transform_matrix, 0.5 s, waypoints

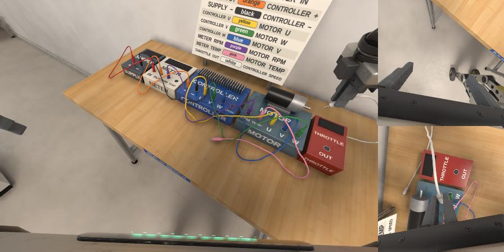R 412 -374 199, -1 -19 -98, -99 10 -1, 11. L 294 429 215, 20 -3 -98, -15 -99 0, 110. Base. Head 2 54. Camera 113 3 483, 58 2 -81, 3 -100 0
right matrix: -0.101 -0.995 -0.013 0.412 -0.976 0.102 -0.194 -0.374 0.194 -0.007 -0.981 0.199; gripper: 0.011
left matrix: 0.970 -0.147 0.195 0.294 -0.144 -0.989 -0.032 0.429 0.198 0.003 -0.980 0.215; gripper: 0.110
base: 0.000 0.000 0.000
head: 0.034 0.950

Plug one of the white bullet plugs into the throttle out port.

right matrix: 0.234 -0.956 0.174 0.326 -0.765 -0.292 -0.574 -0.385 0.600 0.001 -0.800 0.174; gripper: 0.000
left matrix: 0.970 -0.147 0.196 0.294 -0.143 -0.989 -0.032 0.429 0.198 0.003 -0.980 0.215
